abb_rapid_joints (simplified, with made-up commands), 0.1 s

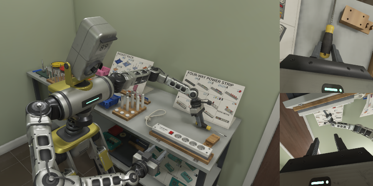R joints 70 29 -99 91 16 29 -128, 429 104 141, 0 100 0, -100 0 -1, 50. L joints 66 85 -84 70 104 -48 -22, 442 608 35, 43 -1 -90, -2 -100 0, 32. Torso joints 372. Base. Camera 774 -537 793, -53 72 -45, 79 61 5
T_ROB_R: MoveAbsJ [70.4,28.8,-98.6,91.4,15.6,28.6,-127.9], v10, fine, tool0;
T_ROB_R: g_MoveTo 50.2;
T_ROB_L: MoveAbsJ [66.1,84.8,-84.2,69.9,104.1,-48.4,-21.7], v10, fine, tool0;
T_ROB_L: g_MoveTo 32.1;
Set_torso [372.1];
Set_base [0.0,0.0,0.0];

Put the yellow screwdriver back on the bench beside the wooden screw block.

T_ROB_L: MoveAbsJ [65.8,84.6,-84.3,69.4,104.5,-47.9,-22.2], v40, fine, tool0;
T_ROB_L: g_MoveTo 0.0;
Set_base [0.1,0.0,0.0];
